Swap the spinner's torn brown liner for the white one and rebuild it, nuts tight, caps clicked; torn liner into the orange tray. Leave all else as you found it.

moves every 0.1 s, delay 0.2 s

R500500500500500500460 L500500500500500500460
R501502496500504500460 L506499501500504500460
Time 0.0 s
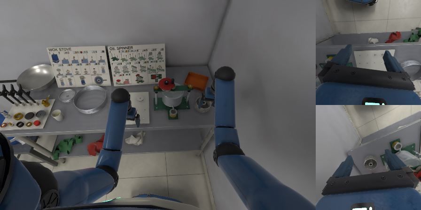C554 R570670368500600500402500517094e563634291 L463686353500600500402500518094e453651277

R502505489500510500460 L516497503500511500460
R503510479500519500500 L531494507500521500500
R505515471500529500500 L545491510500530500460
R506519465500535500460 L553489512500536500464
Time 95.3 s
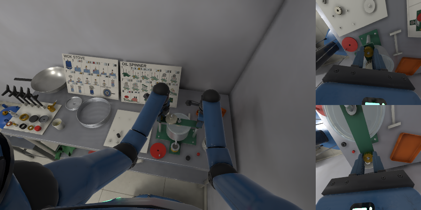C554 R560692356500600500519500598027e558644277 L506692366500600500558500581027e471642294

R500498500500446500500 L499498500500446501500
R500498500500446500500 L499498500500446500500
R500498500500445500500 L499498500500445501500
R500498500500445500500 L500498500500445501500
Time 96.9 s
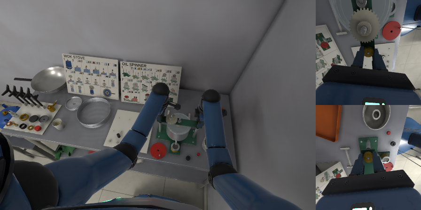C554 R560692356500600500505500400027e558644276 L506691365501600500463500407027e471642294

R501498500500446500500 L500500500500446500500
R500500500501451500500 L500500500500451500500
R500500500501471500500 L500499500500471500500
R501499500500491500500 L500500500500491500500
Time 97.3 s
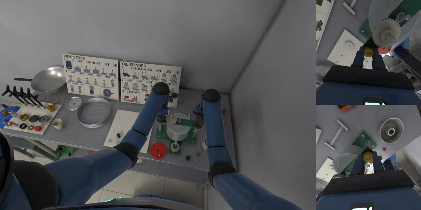C554 R560691356500600500578500438027e558644277 L506691366500600500545500411027e471642295

hold
hold
R500493500 L500492499
R501486499 L500485499500501500500
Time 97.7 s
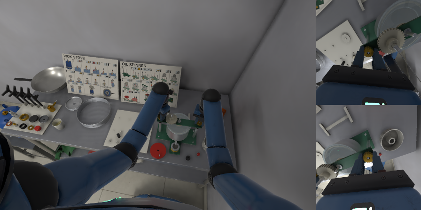C554 R560691356499600500592501460027e558644277 L506691366500600500566500425027e471642295

R504483494 L498484498500508500500
R507485486500501499500 L494487496500515500500
R512496476500502500500 L489492492500519500500
R517508469500503500500 L484497489500523500500
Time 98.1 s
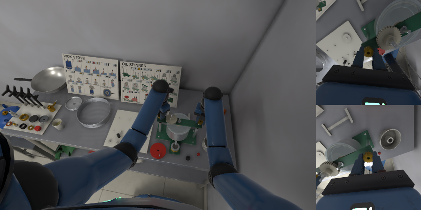C554 R560686355500600500591501460027e558644276 L505686365500600500562500421027e471642295

R519522465499503500500 L480506486500530501500
R519532465499503500500 L478514484500535500500
R516539468500503500500 L478520484499539500500
R514543471500504499500 L479524485500541500500
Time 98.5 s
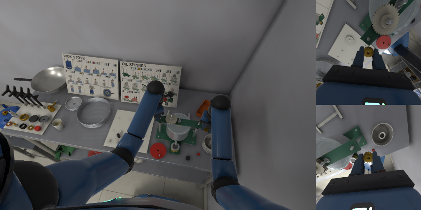C554 R567690342500600500590500456027e560649265 L498685361500600500529500404027e467645290

R512546472500504499500 L481528486500542500500
R510546473501503500500 L482530488500542500500
R509544475501503500500 L484531489500541500500
R509542477500503500500 L487531490500542500500
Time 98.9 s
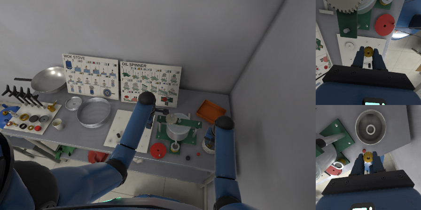C554 R574709329500600500587500451027e560653251 L489696354500600500468500405027e461649281

R507536482500503500500 L489533492500542500500
R505529488 L491534494500541500500
R502522493500501499500 L494534495500541500500
R501517497 L496533497500539500500
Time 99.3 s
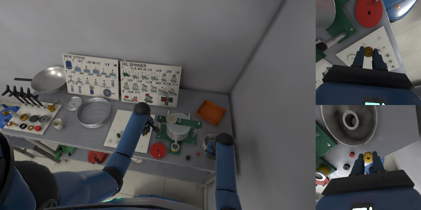C554 R578727319499600500585501447027e559654243 L483710350500600500417500444027e458651275

R500513499 L498529498500534500500
R500509500 L499523499500527500500
R500505500 L499517499501518500500
L500514500501509500500
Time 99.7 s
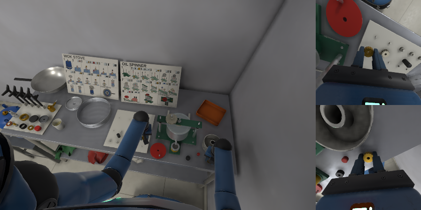C554 R578736317500600500584500446027e559654243 L481725348500600499400500499027e457651274

L500512500500504500500
L500510500
L500506500
hold
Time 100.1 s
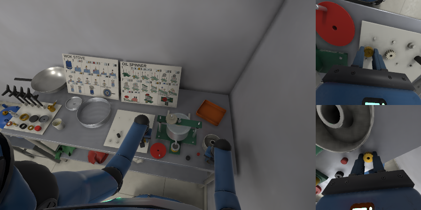C554 R578737317500600500584500446027e559654244 L481733349499600500402499518027e458651276

hold
R500500500
hold
hold
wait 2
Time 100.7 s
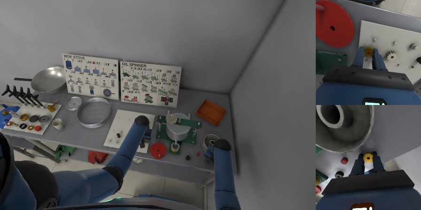C554 R578737317500600500584500446027e559654244 L481734348499600500402499518027e458651276

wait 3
R500500500500500500512 L500500500500500499527
hold
L500500500500500500500
hold
hold
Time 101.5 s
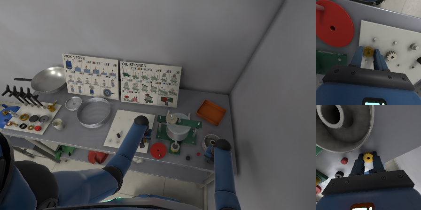C554 R578737317500600500584500446028e559654244 L481734348500600500402500518041e458651276

hold
hold
R500495499 L500494499500501500500
R500488499 L500484500500502500500
R500485500 L503472502500508500500
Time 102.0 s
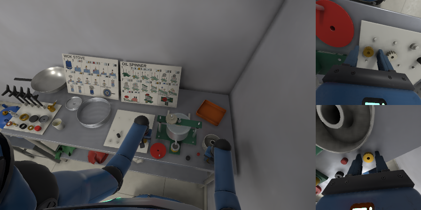C554 R578737317500600500584500446039e559654244 L481734348500600500402500518054e458651276

R500486500 L507460505500518500500
R500491500 L513453508500525500500
L517450511500528500500
L521450514499529500500
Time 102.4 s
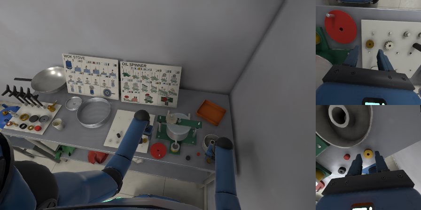C554 R578731317500600500584500446039e559654242 L483720350500600500407500537054e458651275

L524451514499529500500
L528453514500529500500
L532456514500529500500
L538461513499529500500
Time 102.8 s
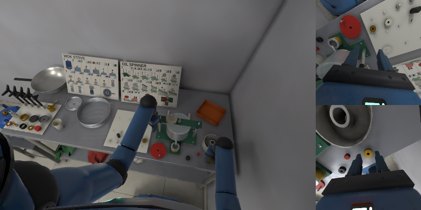C554 R578731317500600500584500446039e559654242 L493698355500600500432500573054e462649281

L544468511499529500500
L549478507500528500500
L553488503500528500500
L550499500500526500500
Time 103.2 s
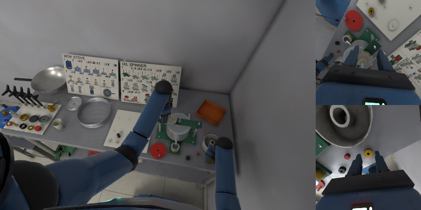C554 R578731317500600500584500446039e559654242 L511682361500600500471500596054e471643292

L543507498500523499500
L529514497500518499500
L514520499500512499500
L505521500501507499500
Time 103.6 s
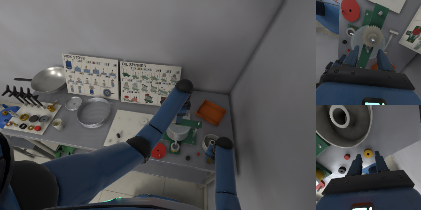C554 R578731317500600500584500446039e558654242 L531682361500600499509501600054e483636298

L501520500
L499518500500500500500
L499514500
L500508500
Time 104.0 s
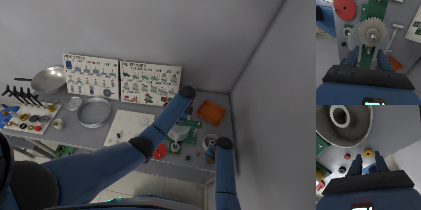C554 R578731317500600500584500446039e559654242 L534692360500600500518500598054e485635298

hold
L500500499
hold
L500500500500500500460
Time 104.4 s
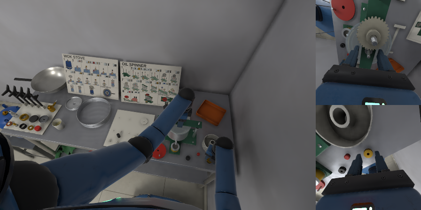C554 R578731317500600500584500446039e559654242 L534695361500600500518500598054e485635298

L500500500500500500460
L500500500500500500460
hold
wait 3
L500499500500500500460
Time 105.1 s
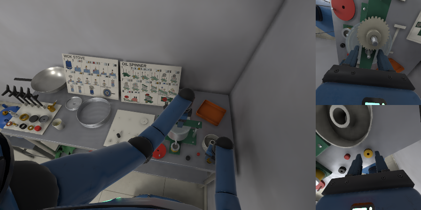C554 R578731317500600500584500446039e559654242 L534695360500600500518500598054e485635298

L500499500500500500490
L500495500500500500490
L500488500500500500490
L500482500
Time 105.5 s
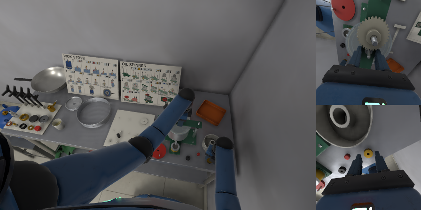C554 R578731317500600500584500446039e559654242 L534695360500600500518501598040e485635298

L500478500
L499477500
L498478501
L488479506
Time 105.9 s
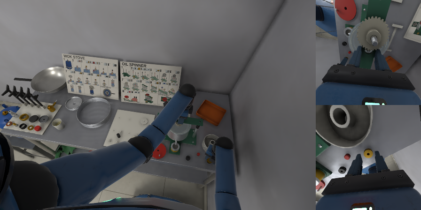C554 R578731317500600500584500446039e559654242 L534687361500600500518500598040e485635298

L475479514
L464486519500500500500
L457496522
L454506521
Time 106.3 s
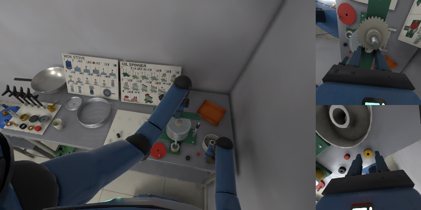C554 R578731317500600500584500446039e558654242 L526678365500600500518500598040e483634300

L454512520
L455516518
L456520517
L457523515
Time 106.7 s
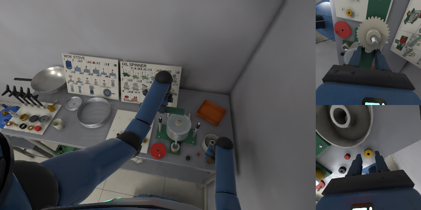C554 R578731317500600500584500446039e559654242 L506682374500600500518500598040e474636303

L458525512
L459528508
L460531504
L464534497
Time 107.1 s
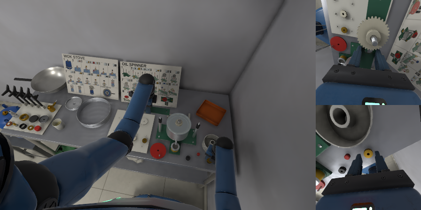C554 R578731317500600500584500446039e559654242 L487694381500600499518501598040e466637304

L469537490
L473539484
L477540480
L482538481
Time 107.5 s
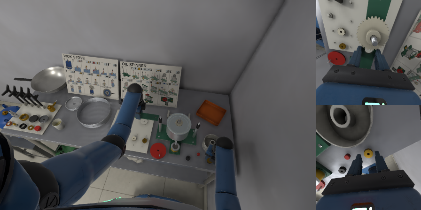C554 R578731317500600500584500446039e559654242 L471710379500600500518500598040e459640302

L486534486
L491527491500499500500
L496520496
L499514498
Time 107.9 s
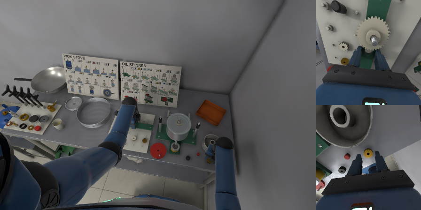C554 R578731317500600500584500446039e559654242 L464727372500600500518500598040e456643297

L500511499
L500507499
hold
hold
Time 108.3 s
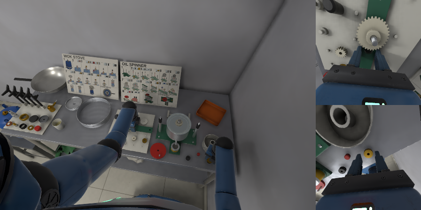C554 R578731317500600500584500446039e559654242 L463734371500600499517500599040e455642299

L500498500500500500516
L500500500
hold
hold
L500499500
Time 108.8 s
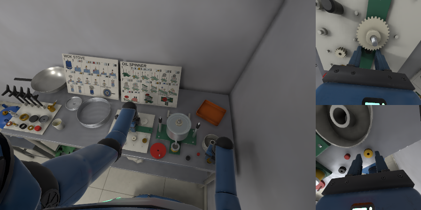C554 R578731317500600500584500446039e559654242 L463734371500600500517500599040e455642299

hold
hold
L500493500
L500484500
L503475498500498500500
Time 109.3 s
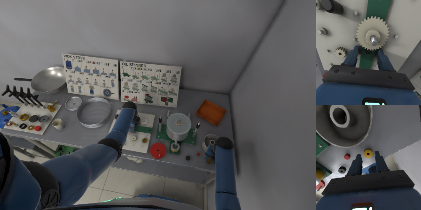C554 R578731317500600500584500446039e559654242 L463734371500600500517500599056e455641299

L507470497500494500500
L515465495500490500500
L525461492500485500500
L532460490500482500500
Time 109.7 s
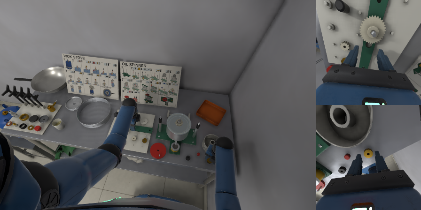C554 R578731317500600500584500446039e559654242 L465724371500600500513500599056e455644294

L536460489499482500500
L537461488499482500500
L538462488499482500500
L539465488499482500500
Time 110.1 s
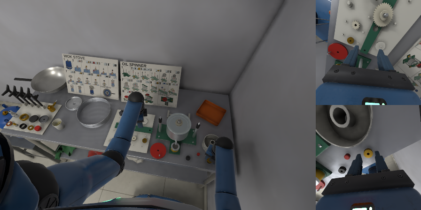C554 R578731317500600500584500446039e559654242 L478706367500600501488499599056e459647289

L541466488500482500500
L544471487500482500500
L548478487499482500500
L551488491499482500500
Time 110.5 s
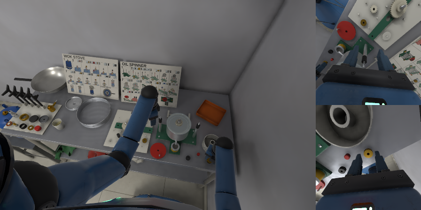C554 R578731317500600500584500446039e559654242 L495690361500600501461499592056e465646288

L552498497500482500500
L550508503500483499500
L545516508500483499500
L533522509500486499500
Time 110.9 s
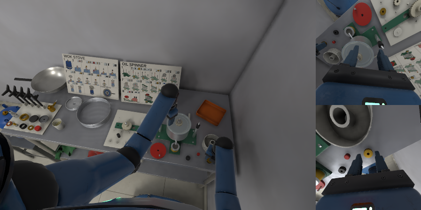C554 R578731317500600500584500446039e559654242 L517685358499600500437499578056e475642292

L519524506500490499500
L508522502500494499500
L502517501
L499510500
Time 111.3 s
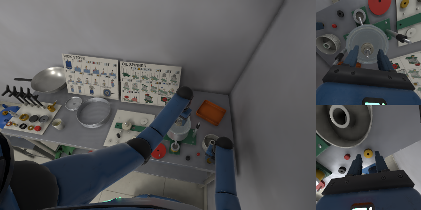C554 R578731317500600500584500446039e558654242 L532694360500600500422500562056e484636297

L499504500501500500500
hold
hold
R500499500500500500503 L500500500500500500460
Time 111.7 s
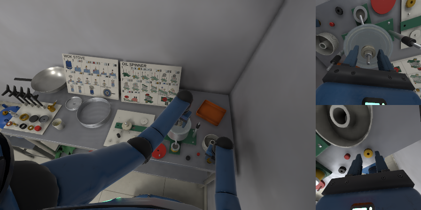C554 R578731317500600500584500446039e559654242 L533699361500600500421500561056e484635297

L500500500500500500460
L500499500500500500460
L499499500500500500460
L500499500500500500461
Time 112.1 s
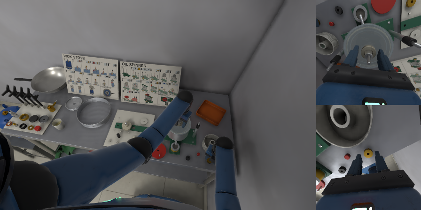C554 R578731317500600500584500446039e559654242 L533699361500600500421500561052e484635297

hold
hold
R497497502500505501500 L500494500
R492491505499511501500 L500484500
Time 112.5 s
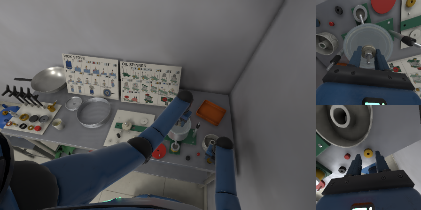C554 R578731317500600500584500446042e559654242 L533699361500600500421500561039e484635297

R485482509498520502500 L499476500
R478474514497530503500 L499470500
R474470518496536504500 L499467500500499500500
R471467520497539506500 L498467502500498500500
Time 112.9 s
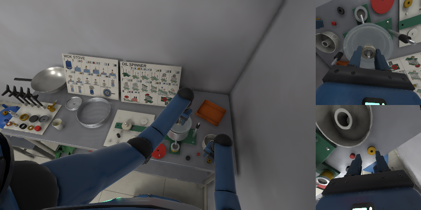C554 R574726320498600499573500432042e559654243 L533693361500600500421500561039e484635297

R471466521498540506500 L490470510499496500500
R472466523498540506500 L479472520499493500500
R472466524499541507500 L469477529500492500500
R472466525501541507500 L463484535500491500500
